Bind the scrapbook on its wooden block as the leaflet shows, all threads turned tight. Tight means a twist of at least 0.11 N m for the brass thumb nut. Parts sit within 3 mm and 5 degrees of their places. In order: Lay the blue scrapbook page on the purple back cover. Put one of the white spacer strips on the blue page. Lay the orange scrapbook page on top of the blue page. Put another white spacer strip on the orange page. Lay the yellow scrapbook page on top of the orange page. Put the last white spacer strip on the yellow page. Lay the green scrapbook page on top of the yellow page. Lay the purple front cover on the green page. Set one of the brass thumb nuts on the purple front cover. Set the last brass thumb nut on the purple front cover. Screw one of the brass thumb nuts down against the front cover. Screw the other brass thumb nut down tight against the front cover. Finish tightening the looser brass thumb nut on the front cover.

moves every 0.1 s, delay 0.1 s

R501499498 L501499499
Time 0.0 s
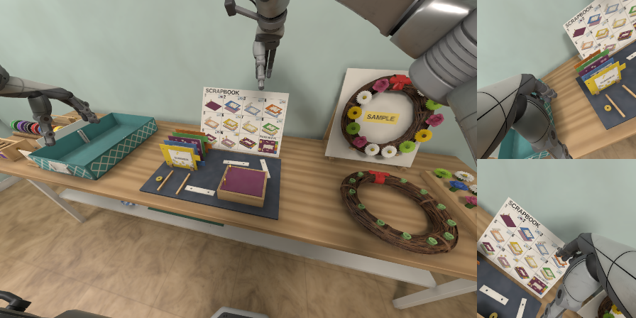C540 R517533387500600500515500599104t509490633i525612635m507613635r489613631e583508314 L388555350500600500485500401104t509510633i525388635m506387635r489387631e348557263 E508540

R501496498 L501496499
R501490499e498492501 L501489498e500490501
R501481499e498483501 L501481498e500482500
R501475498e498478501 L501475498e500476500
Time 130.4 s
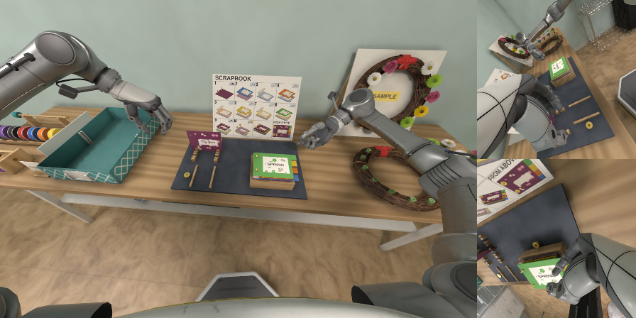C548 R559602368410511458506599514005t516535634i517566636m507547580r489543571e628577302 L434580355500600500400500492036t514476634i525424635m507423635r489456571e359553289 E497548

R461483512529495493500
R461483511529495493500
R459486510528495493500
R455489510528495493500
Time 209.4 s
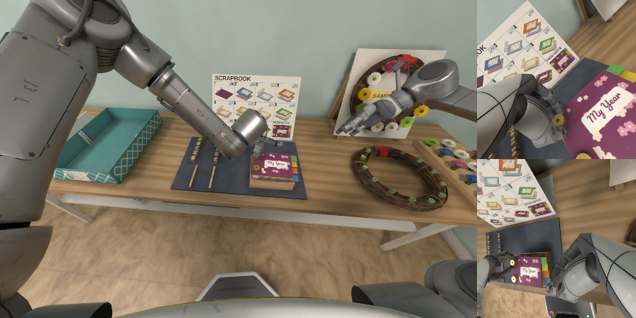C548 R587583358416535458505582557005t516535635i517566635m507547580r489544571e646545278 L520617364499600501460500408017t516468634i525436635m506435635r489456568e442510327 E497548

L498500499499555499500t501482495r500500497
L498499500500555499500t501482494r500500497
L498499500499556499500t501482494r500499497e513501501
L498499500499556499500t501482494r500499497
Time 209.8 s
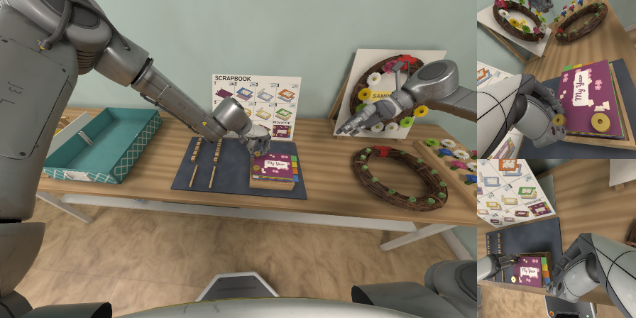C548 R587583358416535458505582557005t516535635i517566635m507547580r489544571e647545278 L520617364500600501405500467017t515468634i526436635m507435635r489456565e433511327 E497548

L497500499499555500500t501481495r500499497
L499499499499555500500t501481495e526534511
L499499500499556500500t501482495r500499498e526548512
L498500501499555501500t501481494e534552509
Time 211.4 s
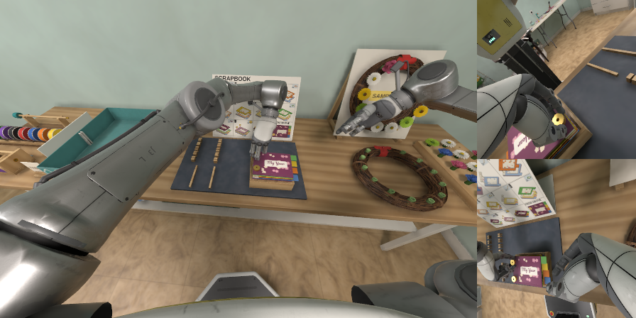C548 R587583358416535458505582557005t516535635i517566635m507547580r489544571e646545278 L519617364500600500534501594017t516467634i526435635m506434635r488453560e476548327 E497548

L499496500501490500500
L499494499501480499500t500501500
L499493498501465499500t500502500i500500499m500501499
L498493498501452499500t499504500i500498499m500499499
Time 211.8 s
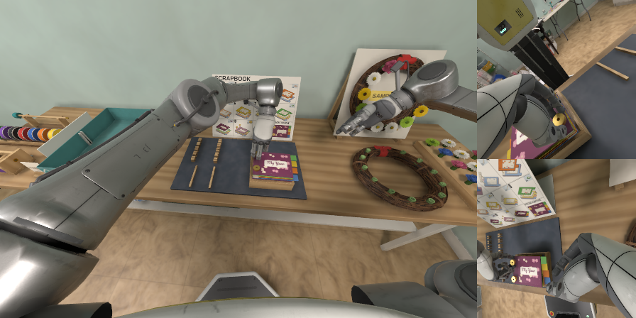C548 R587583358416535458505582557005t516535635i517566635m507547580r489544571e646545278 L519616364499600500513500599021t516468634i527432636m506430636r488453560e473547328 E497548

L498493499500446499500i499498499m500498499e443478511
L499493499500444499500t500501500e440477507
L500495498500443498500e440477503
L500496497500444498500i500497501m500499500r500502505e443478498
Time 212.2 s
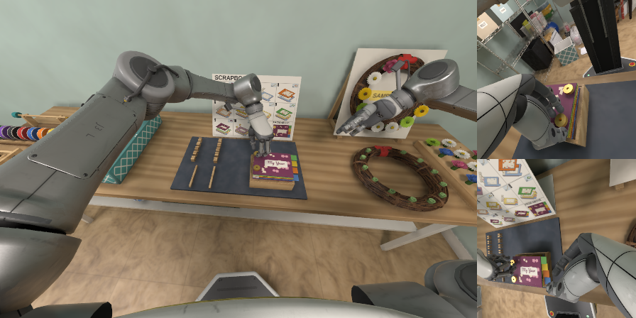C548 R587583358416535458505582557005t516535635i517566635m507547580r489544571e646545277 L519614364498600501439498579026t515471634i526430635m506428635r488453560e450537333 E497548

L500498498500444498500r501503507e453478495
L500497499500444498500r501503507
L500497499500444498500r500501506
L501498498501444498500t500501501r500500504
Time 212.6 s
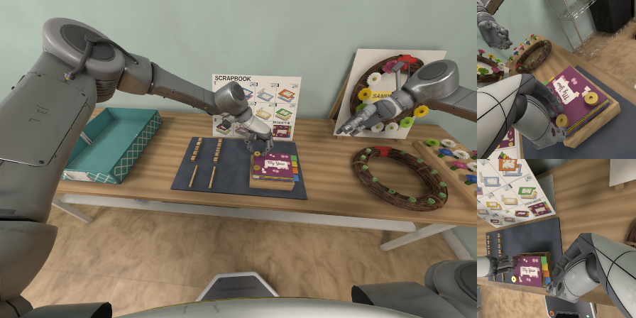C548 R587583358416535458505582557005t516535635i517566635m507547580r489544571e647545277 L519614364498600500400499510027t515471634i526428636m506428635r489456567e430525331 E497548

L501498498501444499500r500500503
L501498498501444499500
L501497500501445499500e567452476
L500497502501445499500e568466475
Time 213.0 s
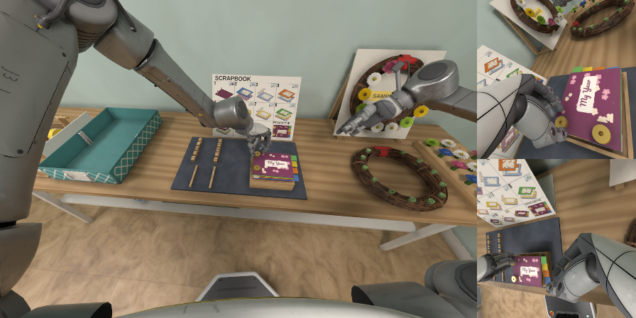C548 R587583358416535458505582557005t516535635i517566635m507547580r489544571e647545278 L520614364500600499425500434028t515472635i526427636m506428635r489456571e441503324 E497548

L497499502502443501500e563480478
L496500501502443502500e552495485
L496503500501444502500e536513498
L497506499501444501500e519531512
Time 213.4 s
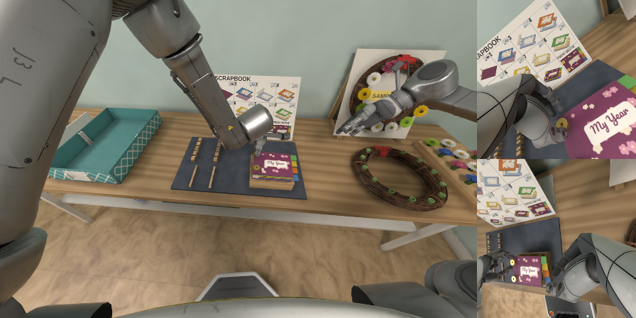C548 R587583358416535458505582557005t516535635i517566635m507547580r489544571e646545278 L520613365502600500497500400028t515472635i526427636m506428635r489457571e464493316 E497548

L497508498500444501500e511545520
L498508497500448502500e518542514
L499505496500467502500
L500501496
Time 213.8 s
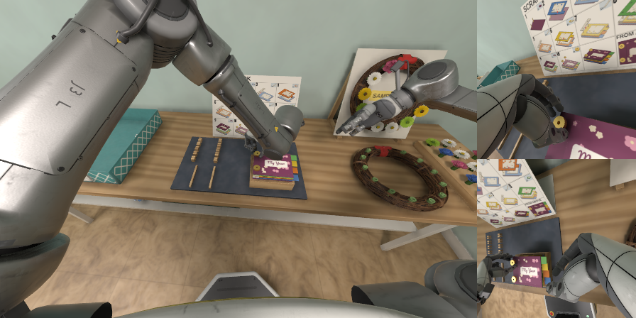C548 R587583358416535458505582557005t516535635i517566635m507547580r489544571e646545278 L519616365501600500566499425029t515472635i526427636m506428635r489457571e470507321 E497548

hold
hold
hold
hold
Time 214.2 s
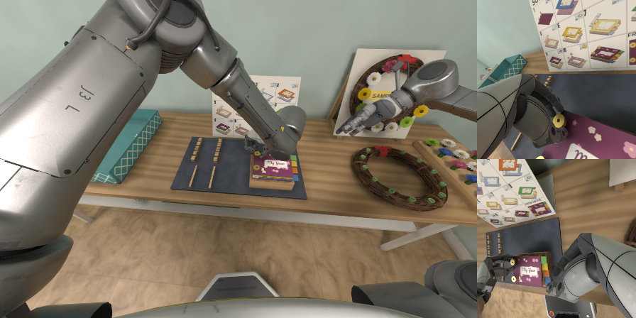C548 R587583358416535458505582557005t516535635i517566635m507547580r489544571e646545278 L519616364500600500570500428028t515472635i526427636m506428635r489457571e472509321 E497548

hold
L499499498
hold
hold
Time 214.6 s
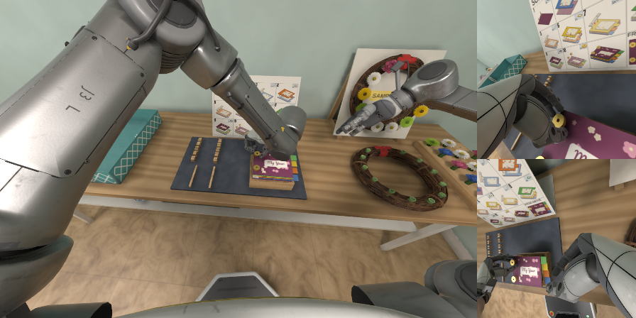C548 R587583358416535458505582557005t516535635i517566635m507547580r489544571e646545278 L519616364500600500570500428028t515472635i526427636m506428635r489457571e472509321 E497548

hold
Lt501495500i499505500m501504500
L499500498t501493500i499506500m501505500
L499500498500501500500i500507500m500505500
L499499499500503500500t500499500i500507500m500505500
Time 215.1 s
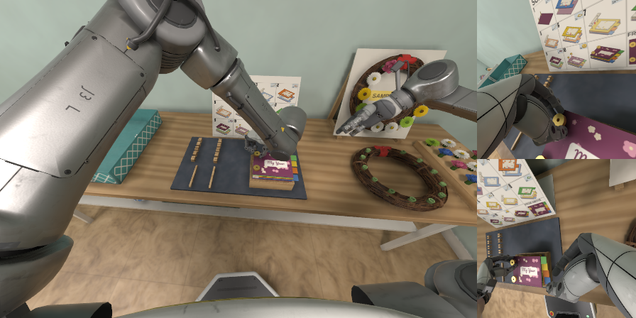C548 R587583358416535458505582557005t516535635i517566635m507547580r489544571e646545278 L519616364500600500569500428021t515468635i525432636m507431636r489457571e472509321 E497548

L499500499500508500500t501495499i500503499m500502499
L499500499500516500500t501487496i499505497m500505497r500500498e483504507
L499500499500532500500t502479493i498508496m499508496r500500497e466504512
L498499499500547499500t502478492i498510496m499509496r500500497
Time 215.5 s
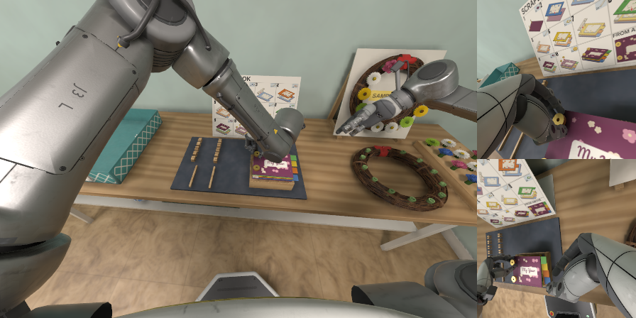C548 R587583358416535458505582557005t516535635i517566635m507547580r489544571e646545278 L519617364499600500555501416018t516467635i526434635m507432635r489456570e468509322 E497548

L498499499500554499500t502479493i498509497r500500497
L498499499500555499500t502479493r500500497e450501507
L498499499500556499500t502479493r500500497
L498499499500556500500t502479493r500499497
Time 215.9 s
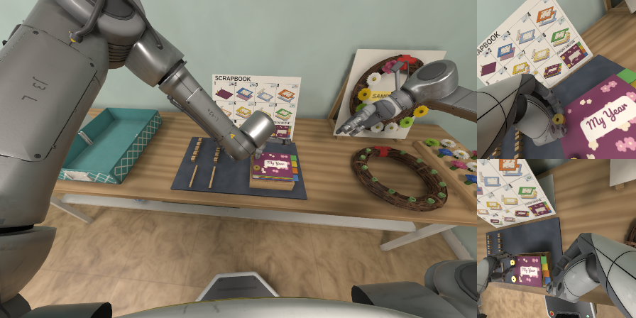C548 R587583358416535458505582557005t516535635i517566635m507547580r489544571e647545278 L520617364500600500480500402017t516466634i525434635m506433635r489456566e449509326 E497548

L498499499500556499500t502479493r500499497e463508502
L498499500499555499500t501480493r500499497
L498499500499556499500t501479493r500499497
L499499500499556499500t501480493
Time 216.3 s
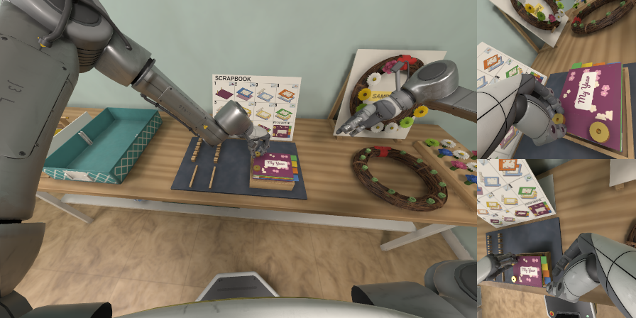C548 R587583358416535458505582557005t516535635i517566635m507547580r489544571e647545278 L520617364499600500414499449016t516466634i525434635m506433635r489455562e434510327 E497548

L498499500500555499500t501480493r500499499e517514506
L498499500500555500500t501480493r500499499
L499499499499556500500t501479493e527534511
L500499499499556500500t501480493e526549513
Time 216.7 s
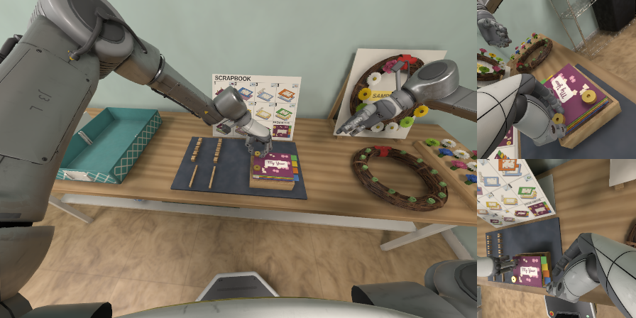C548 R587583358416535458505582557005t516535635i517566635m507547580r489544571e647545278 L519617364500600501404500528016t516466634i525434635m506433635r489454560e439514329 E497548

L499500500500555500500t501479493e534553511
L499499500500555501500t501479493e544552505
L499500499500555502500t500480493
L499500499500555502500t500480493
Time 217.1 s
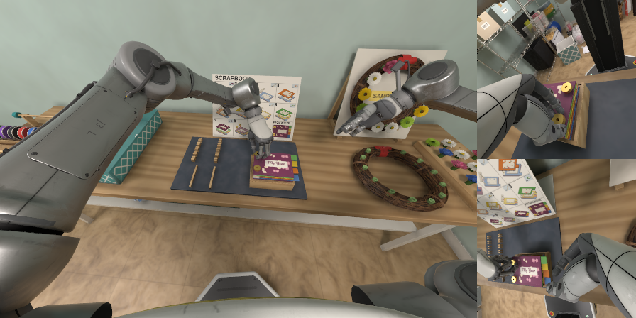C548 R587583358416535458506582557005t516535635i517566635m507547580r489544571e647545278 L519617364501600501455500589016t516466634i525434635m506433635r489454560e451533332 E497548

L500500499500556501500t500480493m500509496
L500499498500552501500t500480493
L500499498500533501500t500481494e533522488
L499499497500512501500t500480494
